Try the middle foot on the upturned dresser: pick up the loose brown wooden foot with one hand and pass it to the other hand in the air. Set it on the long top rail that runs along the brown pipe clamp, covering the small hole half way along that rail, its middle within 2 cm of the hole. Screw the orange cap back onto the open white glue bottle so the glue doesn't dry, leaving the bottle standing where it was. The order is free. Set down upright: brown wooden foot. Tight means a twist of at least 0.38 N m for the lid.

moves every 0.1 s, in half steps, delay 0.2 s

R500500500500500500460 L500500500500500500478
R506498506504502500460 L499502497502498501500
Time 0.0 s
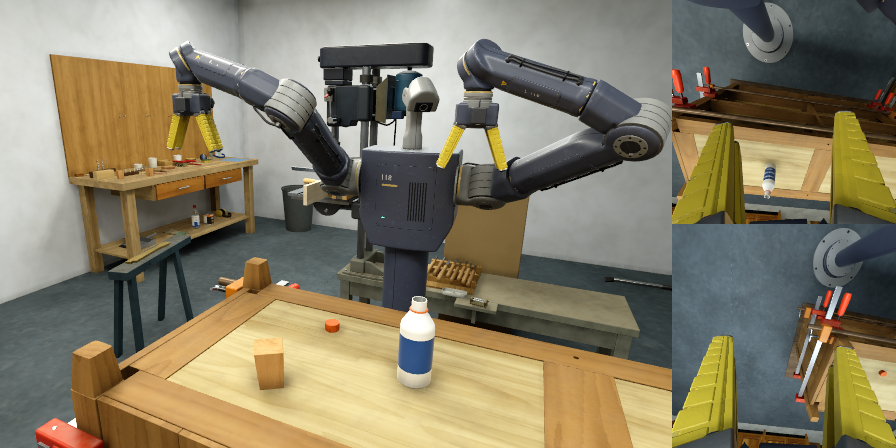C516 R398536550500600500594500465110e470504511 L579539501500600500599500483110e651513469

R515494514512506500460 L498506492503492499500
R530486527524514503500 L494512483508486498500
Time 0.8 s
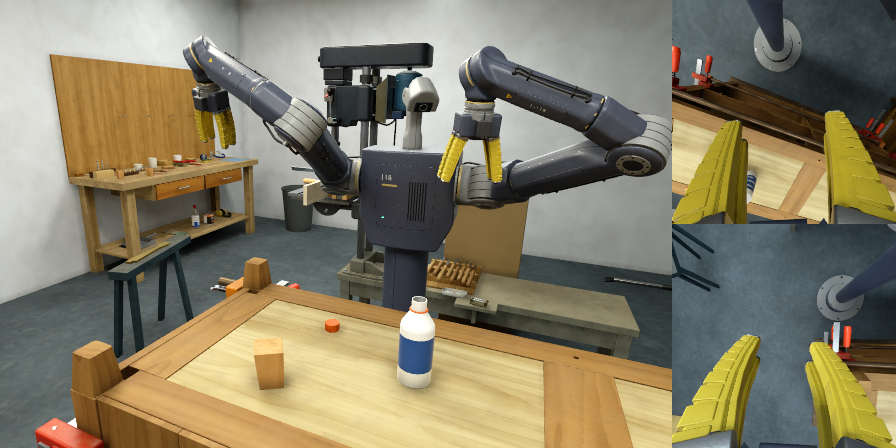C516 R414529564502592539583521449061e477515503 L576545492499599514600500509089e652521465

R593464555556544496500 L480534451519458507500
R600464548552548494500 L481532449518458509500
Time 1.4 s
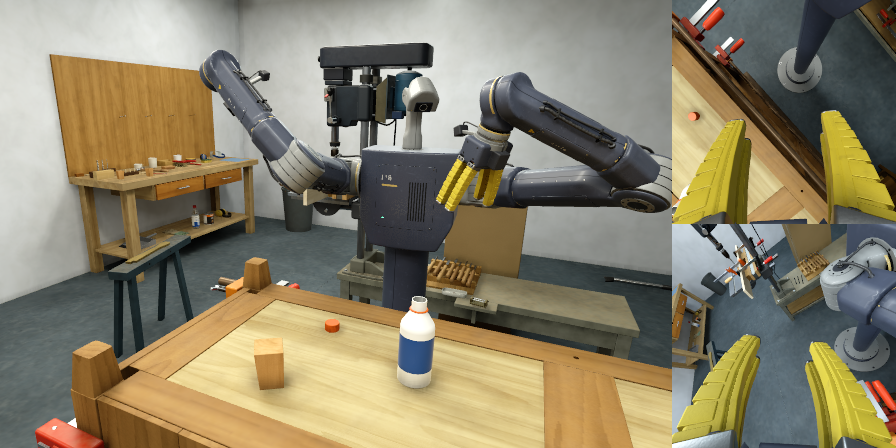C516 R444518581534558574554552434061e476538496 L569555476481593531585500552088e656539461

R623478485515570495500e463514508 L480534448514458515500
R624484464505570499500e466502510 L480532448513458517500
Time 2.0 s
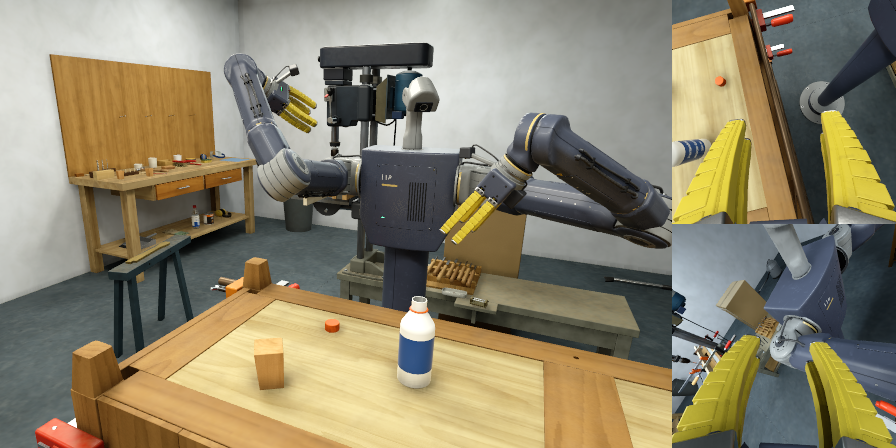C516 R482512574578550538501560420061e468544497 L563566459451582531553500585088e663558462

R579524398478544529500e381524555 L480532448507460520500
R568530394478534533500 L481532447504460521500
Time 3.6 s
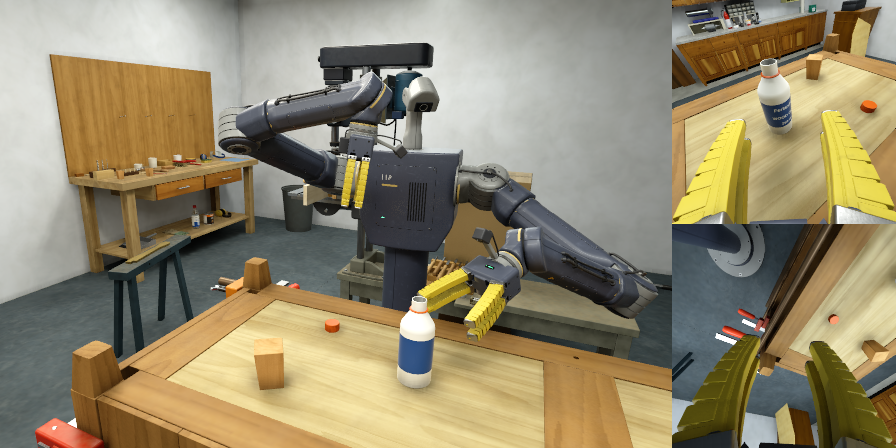C516 R507560485484599495504495400061e437520520 L547592415422534447443500582088e667605475

R476592404509434501500e501556475 L497504493499496502500
R477590405510434494487e497564477
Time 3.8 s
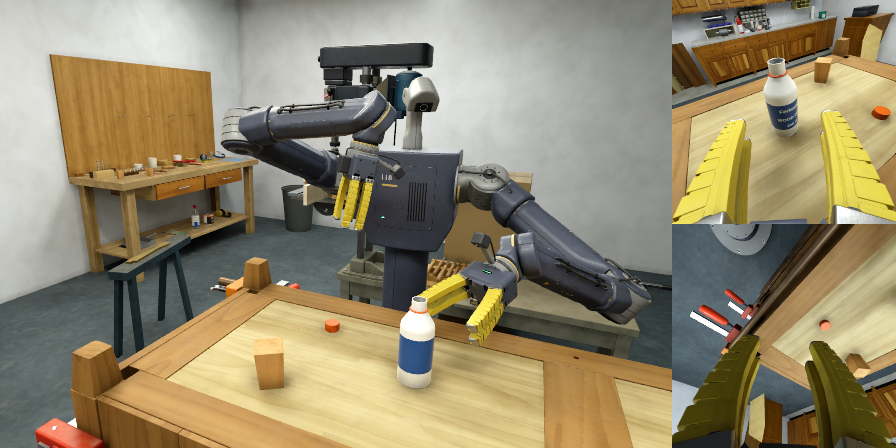C516 R504571472479598494531501405061e440523516 L546593413425531442439500579088e664610476

R479588406510434487500
R482584413510438483500
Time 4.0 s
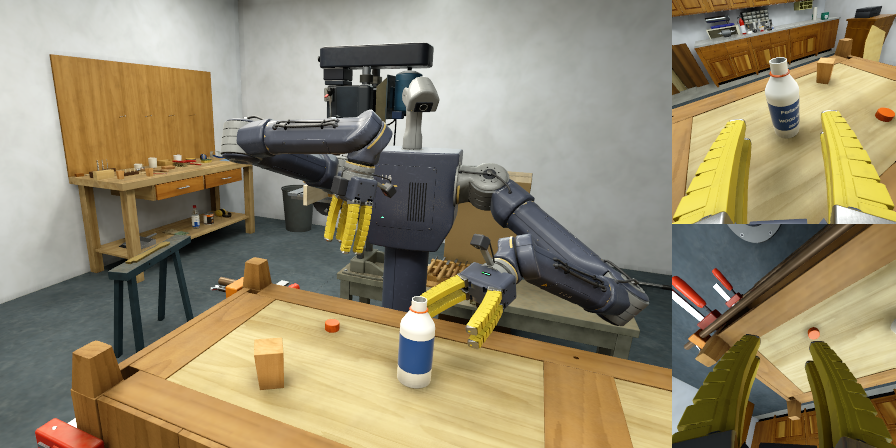C516 R502579464481598494548504412061e440526515 L546593413425531441438500579088e664610476

R485576424511446481500
R489558440509456482500
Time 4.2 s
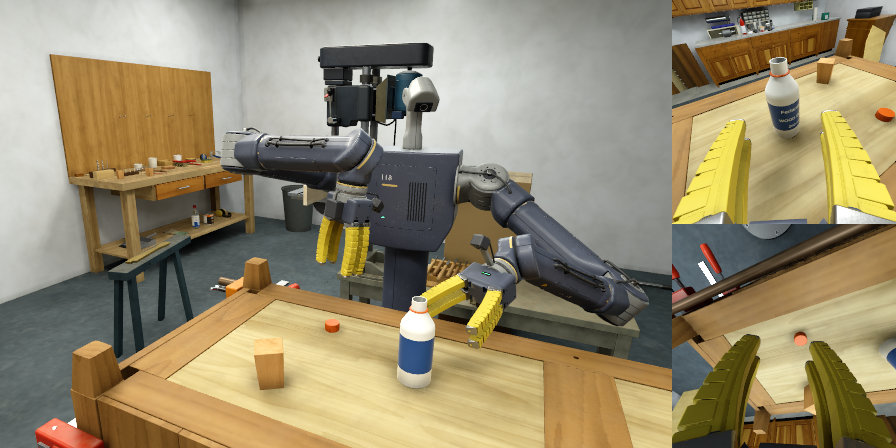C516 R499590453490599496571504429061e440536512 L546593413425531441438500579088e664610476

R491540457505468487500
R494524475502482492500
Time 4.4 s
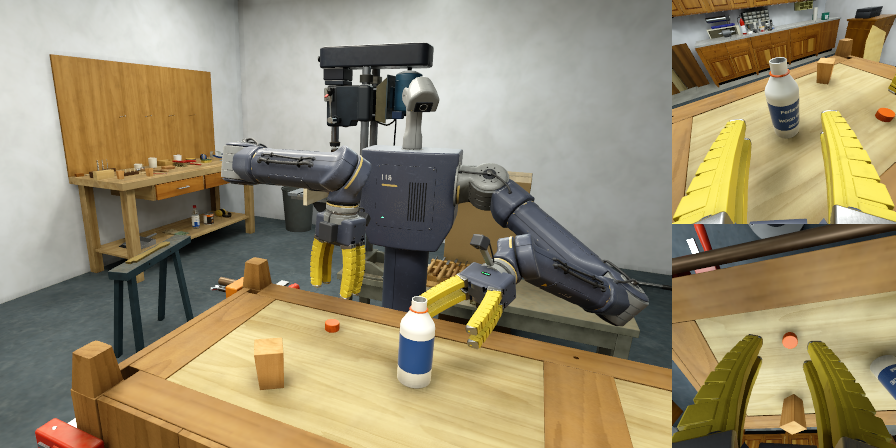C516 R499595447495600499580503440050e441539511 L546593413425531441438500579088e664610476

R500510488
hold
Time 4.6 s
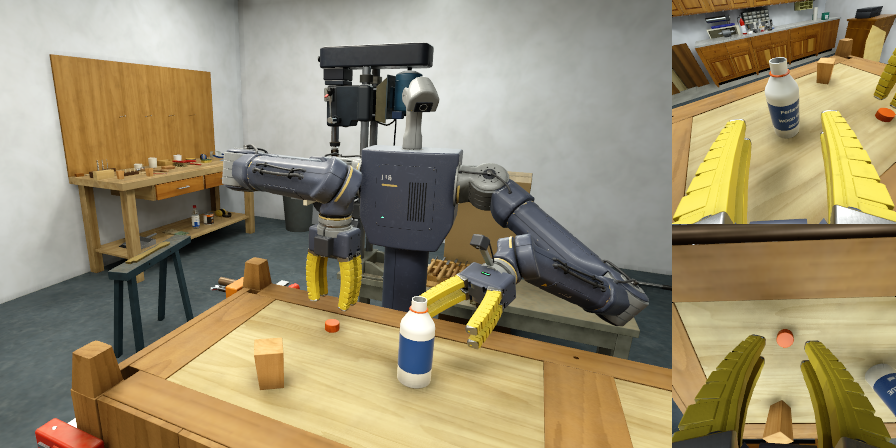C516 R498599443500600501586500449049e442543509 L546593413425531441438500579088e664610476

hold
hold
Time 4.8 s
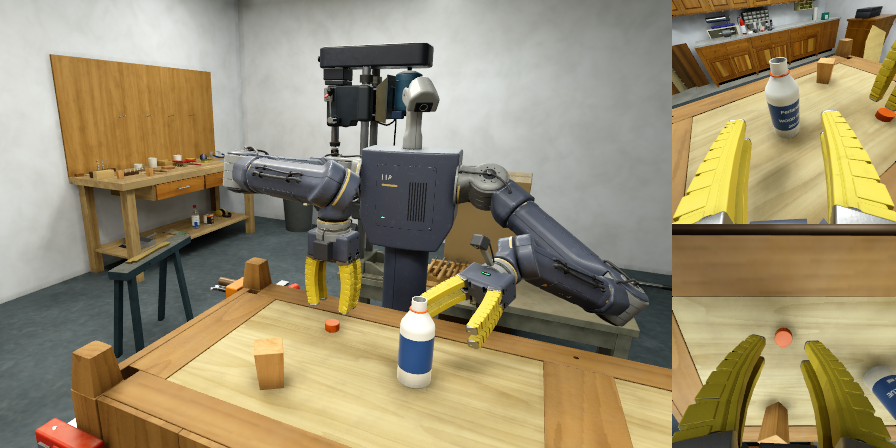C516 R498600443500600500586500449049e442544509 L546593413425531441438500579088e664610476

R500512500 L490504494500500500492
R500528500 L480508486
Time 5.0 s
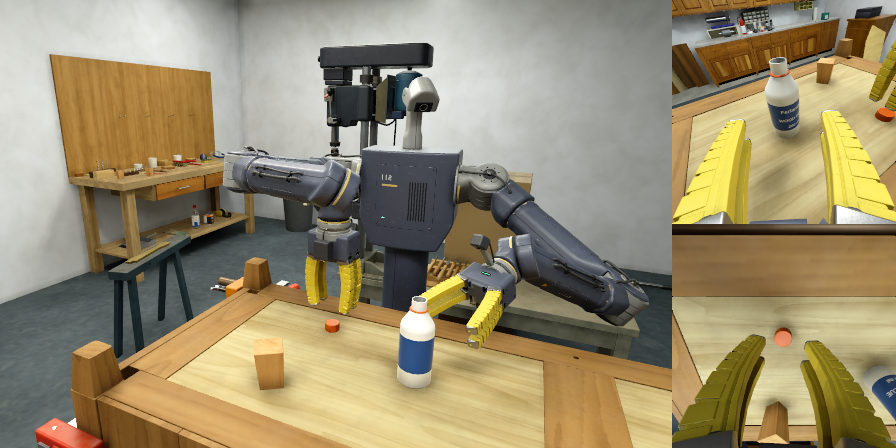C516 R498600443500600500586500449049e442544509 L546593413425531441438500579088e664610476

R500544500 L467514473
R500548500 L458516465
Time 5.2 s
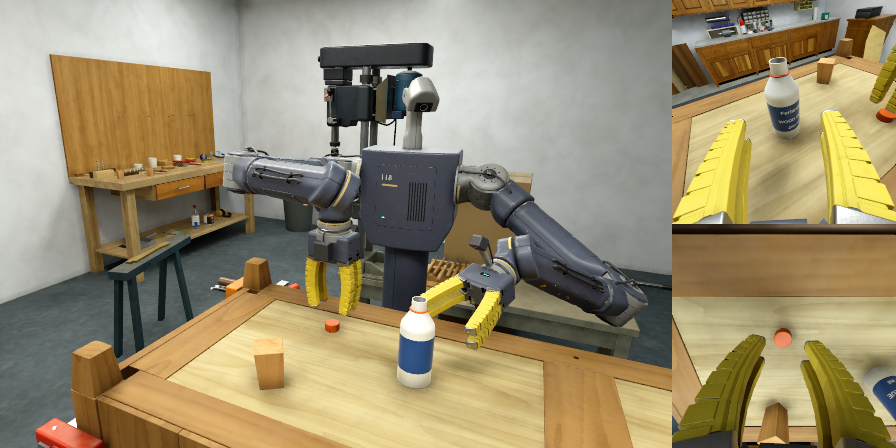C516 R498601443500600500586500449049e442544509 L545594412425531441438500579088e663610476

R500542500e497534498 L453518462
R500530500 L454518463500498500500
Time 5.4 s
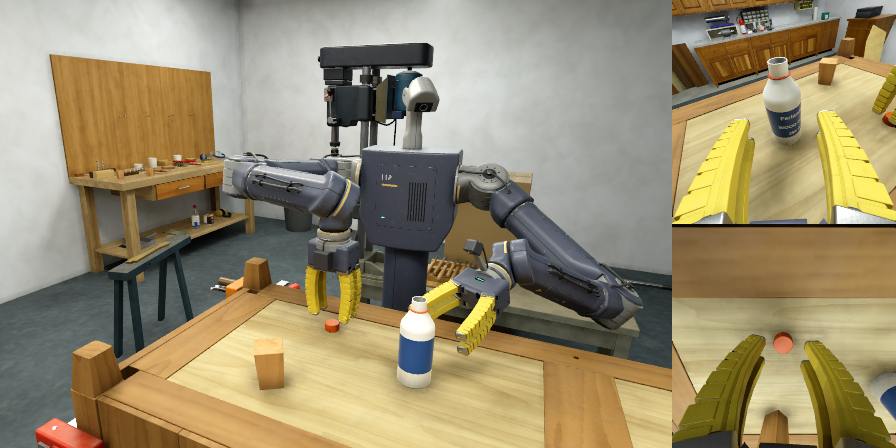C516 R498608443500600500586500449049e442549508 L540596408425531442439500579081e657612473

L465514472
R500504500500498500460 L476510481500500500460
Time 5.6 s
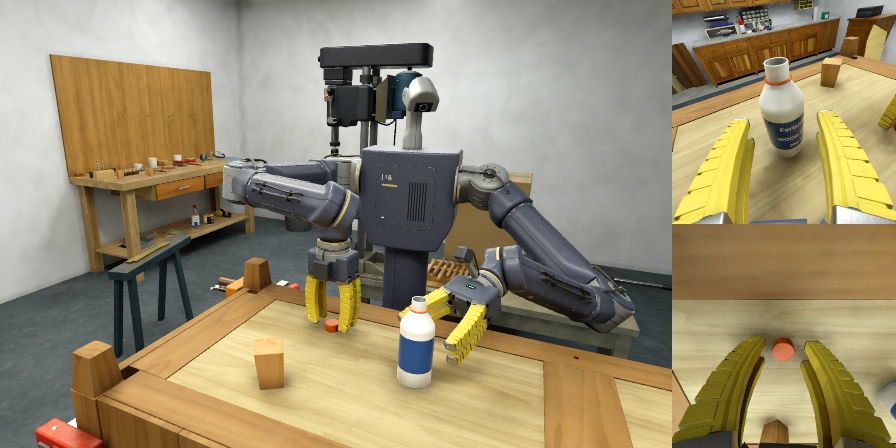C516 R498610443500600500586500449049e442550508 L536597405425531442438500579081e654613472

R500500500500498500460 L487504490500500500460
R500500500500500500460 L495502497500500500460
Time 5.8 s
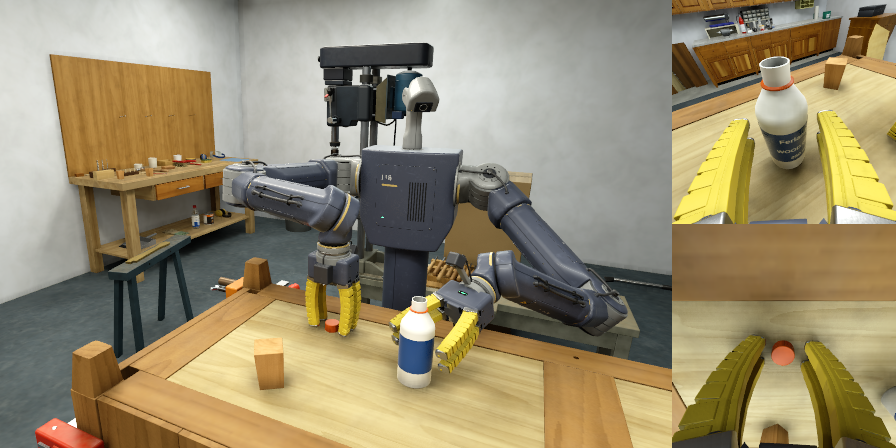C516 R498612443500600500586500449049e441552508 L532599402425531441438500579081e649614471

L500500500500500500461
L502500501
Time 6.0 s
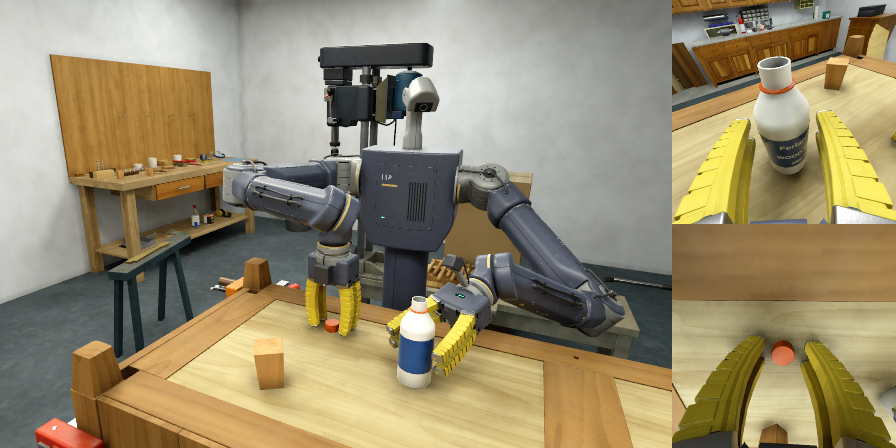C516 R498612443500600500586500449049e441552508 L531599401425531441438500579069e647614470

R500500500500500500460
R500500500500500500467
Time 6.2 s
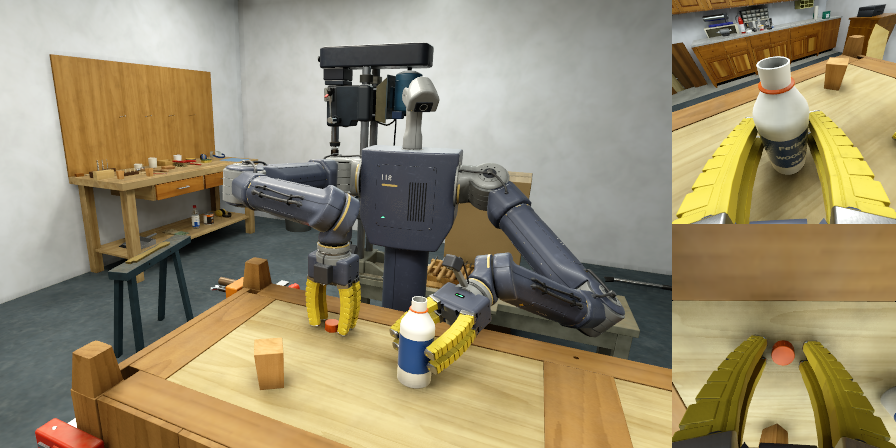C516 R498612443500600500586500449033e441552508 L531599401425531441438500579053e647614470

hold
hold
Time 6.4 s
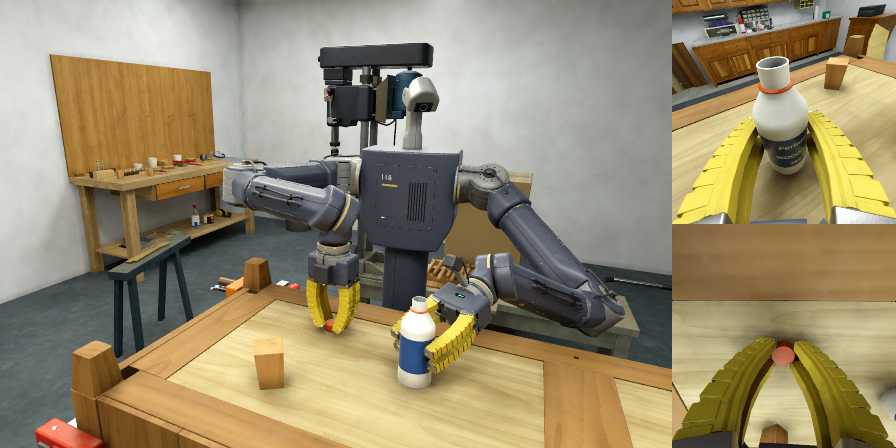C516 R498612443500600500586500449017e441552508 L531599401425531441438500579052e647614470

hold
R500498500
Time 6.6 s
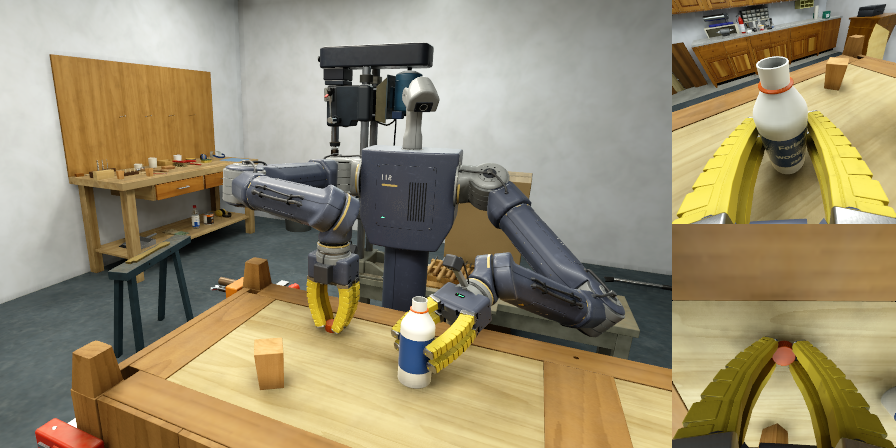C516 R498611443500600500586500449015e441552508 L531599401425531441438500579051e647614470

R500484500 L498496508500502500500
R500464500 L497492517500506500500
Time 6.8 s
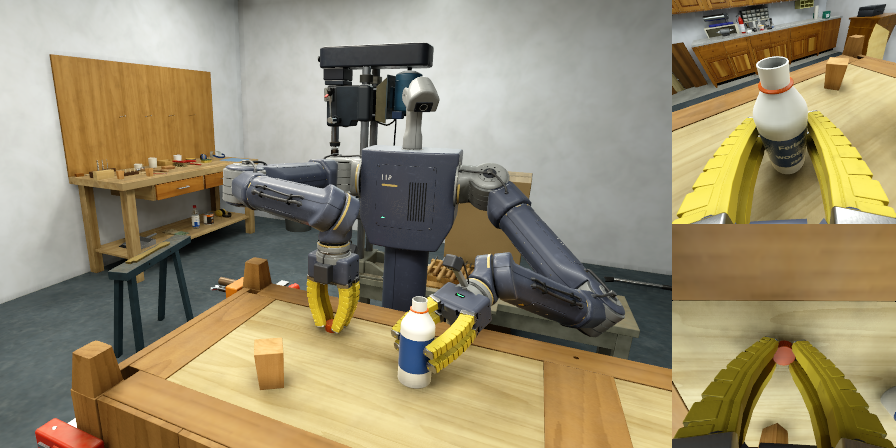C516 R498611443500600500586500449014e441552508 L531599401425531441438500579051e647614470

R500434500 L496490526500512500500
R500412500500502500500 L496494530500516500500
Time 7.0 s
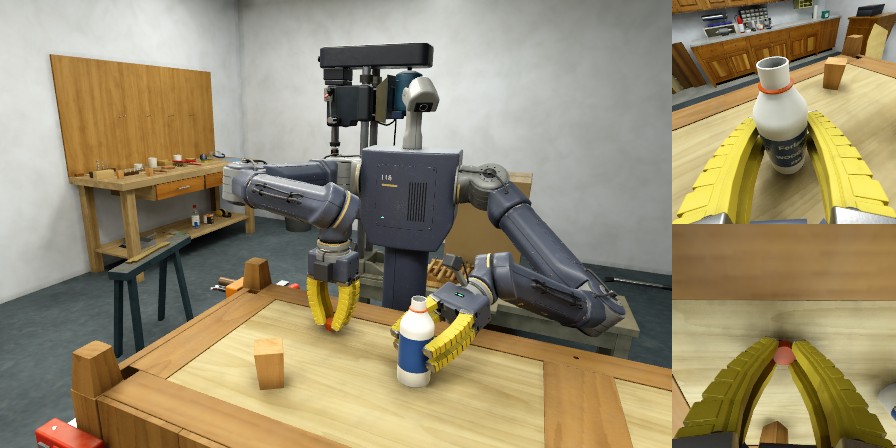C516 R498608443500600500586500449014e442549509 L531599403424531443440500580051e648614470

R500394500 L494496534500520500500
R500388500500502500500e515430506 L493498535499524502500
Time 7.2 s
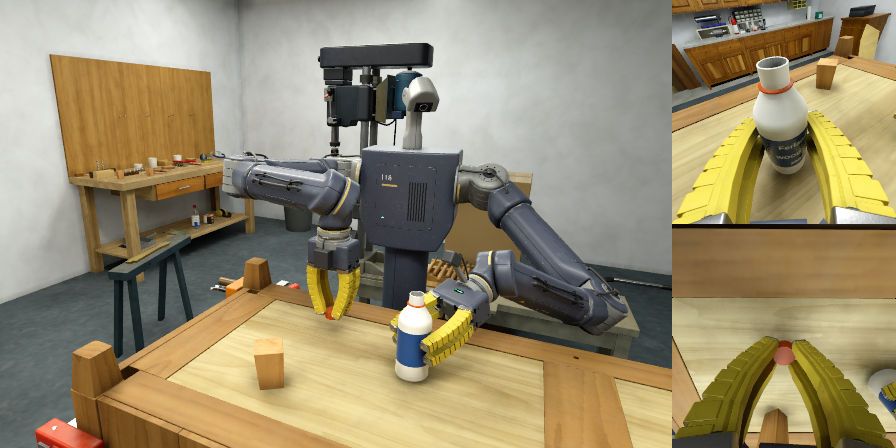C516 R498601443500600500586500449014e442547509 L531598405422531446443500582051e649613470

R505386496500504500500e523430504 L495500532500522500500
R513394489e538432499 L495502527500518500500
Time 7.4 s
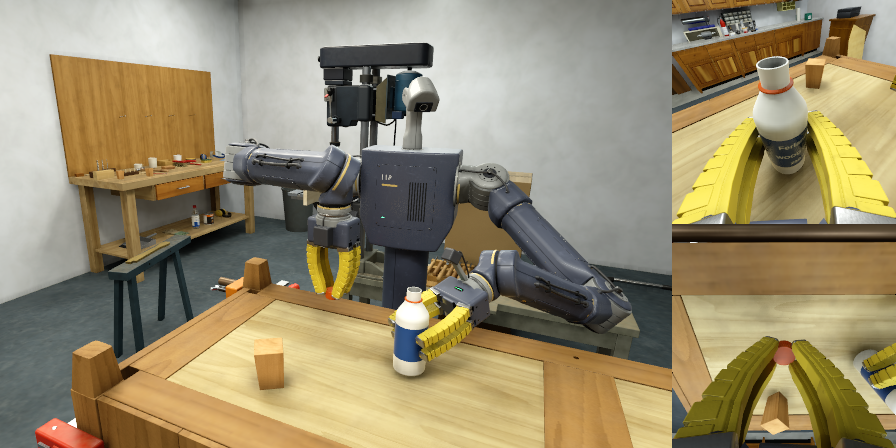C516 R498587443501600500586499448014e443535510 L530598410417531454451500587051e652611471

R537416469502504501500e566444483 L496506523500512500500
R563446449502506501500 L499508518500508500500
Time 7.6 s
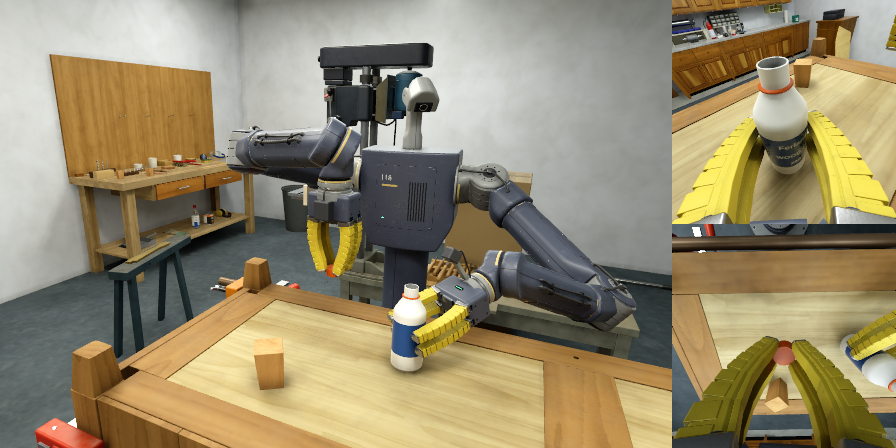C516 R499575442501600500585499447014e447528510 L529598413414531459457500590051e654610471

R579474433499506502500 L499506509
R585490427497506501500
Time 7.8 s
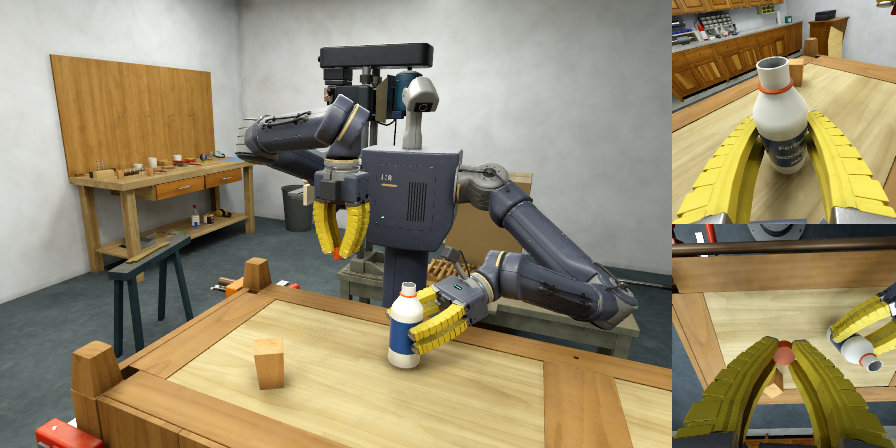C516 R503570439501600501584500446014e451525509 L529599414413531461459500591051e654610471

R581498430497506501500
R578502432499506502500
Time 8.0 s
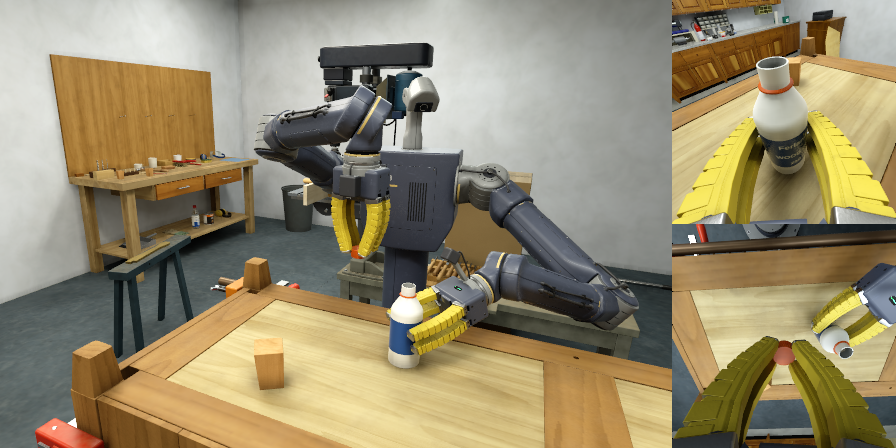C516 R514567429501600501583500444014e470523502 L529599415413531462460500592051e654610471

R566506444497506501500
R553514455497504501500 L502500501
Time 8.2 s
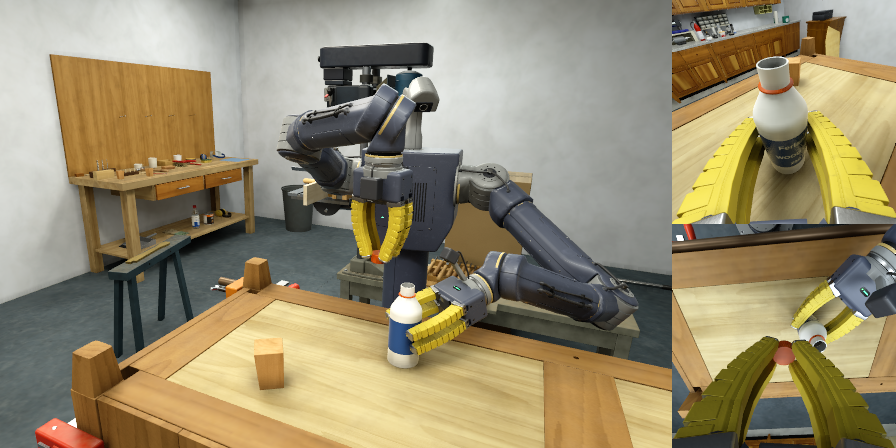C516 R520567424500600501582500442014e478523500 L529599415413531462460500592051e654610471

R532524470
R515530486
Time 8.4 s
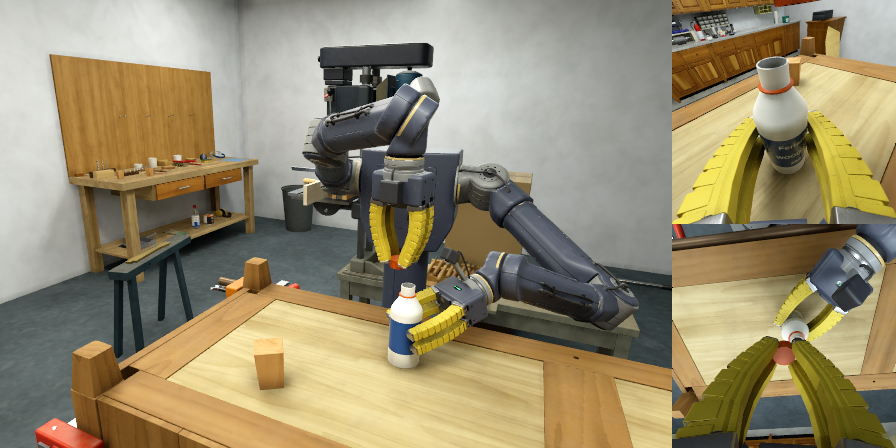C516 R527567419501600501580500441014e493524497 L529599415413531462460500592051e654610471

R502522497
R498510499
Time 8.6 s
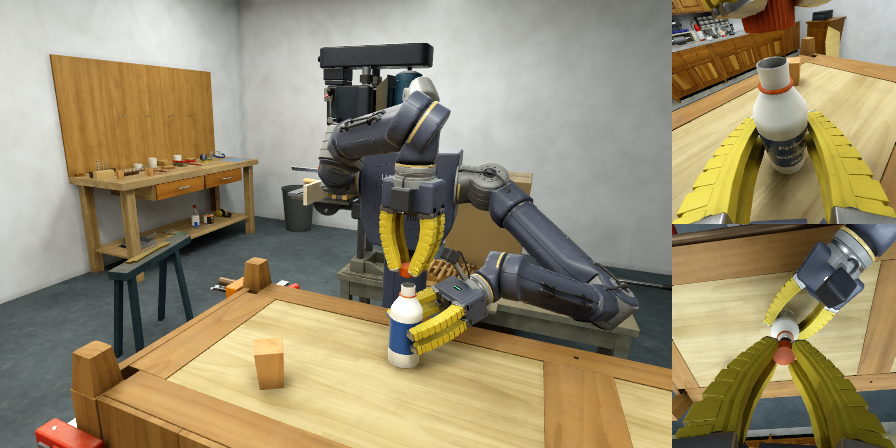C516 R530571416500600500580500440014e503528496 L529599415413531462460500592051e654610471

hold
hold
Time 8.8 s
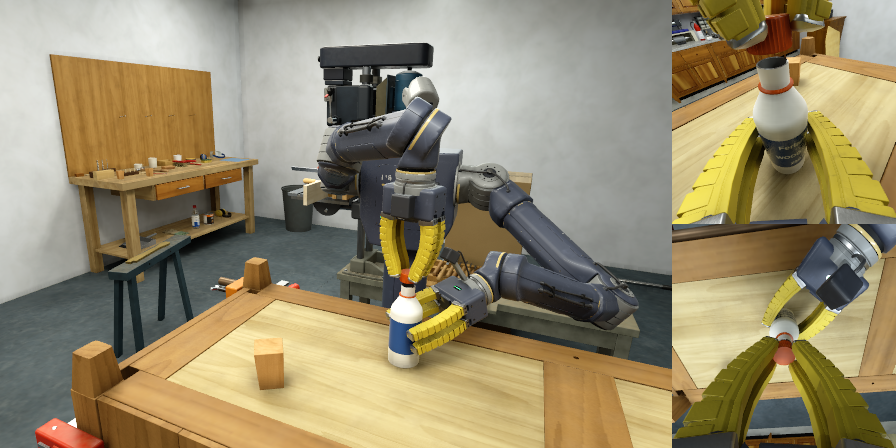C516 R530572416500600500580500440014e502529496 L529599415413531462460500592051e655610471

R500502500
R500504500
